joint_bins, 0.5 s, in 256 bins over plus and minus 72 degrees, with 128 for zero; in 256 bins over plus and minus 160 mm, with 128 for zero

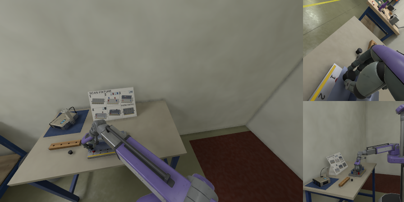R joints -35 85 119 31 -62 -58, 540 452 91, 0 0 -100, 12 99 0, 17, tips 16 31 122, 24 65 123, 6 62 122, -8 29 64, -17 31 56. Torso joints 709. Base. Head -16 39. Camera 38 148 839, 74 -22 -63, -28 -96 0

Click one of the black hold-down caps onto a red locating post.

128 128 127 128 128 128 6 127 122 132 129 131 129 128 131 129 128 128 128 128 128 128 128 128 128 128 128 128
